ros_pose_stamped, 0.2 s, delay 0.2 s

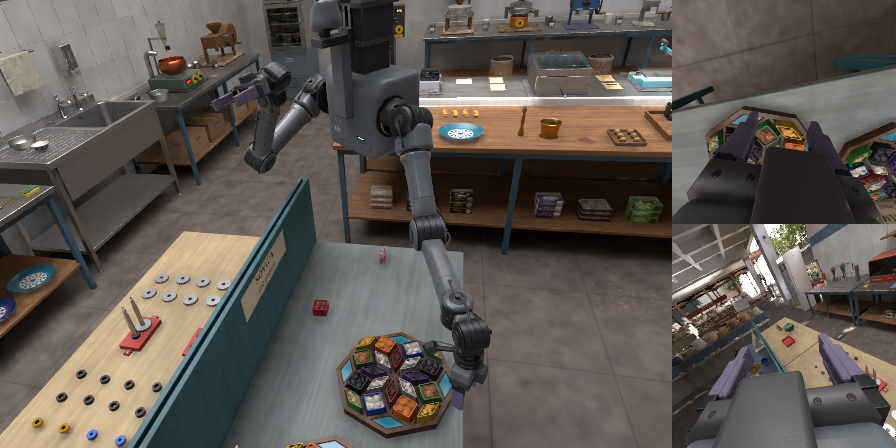R 502 -1 775, 95 30 -8, 27 -93 -26, 94. L 346 752 151, 0 0 -100, 95 30 0, 70. Base. Camera 954 1166 1143, -46 -70 -55, -80 59 -8
right_pose: {position: {x: 0.5019, y: -0.0013, z: 0.7755}, orientation: {x: -0.734, y: -0.015, z: -0.651, w: 0.192}}
right_gripper: {position: 0.0940}
left_pose: {position: {x: 0.3455, y: 0.7518, z: 0.1508}, orientation: {x: -0.591, y: -0.807, z: -0.001, w: 0.000}}
left_gripper: {position: 0.0702}
base: {forward: 0.0000, left: 0.0000, turn_left: 0.000}

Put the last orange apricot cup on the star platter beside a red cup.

finished: true
